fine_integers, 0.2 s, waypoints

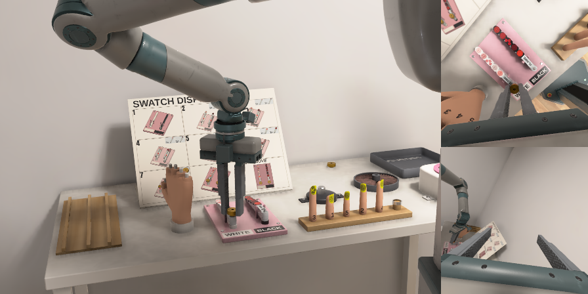R 546 -80 562, 35 94 -7, 87 -29 40, 128. L 356 412 58, 0 1 -100, -30 -95 -1, 23. Camera -737 311 498, 96 11 -26, 10 -99 -4
54575,-7964,56223,-13587,-14341,-16905,12800,35645,41244,5798,-30979,4735,-7,2341

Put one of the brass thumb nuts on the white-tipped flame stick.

54586,-7963,56219,-13577,-14335,-16924,12800,35764,41137,5609,-30851,5571,-22,0
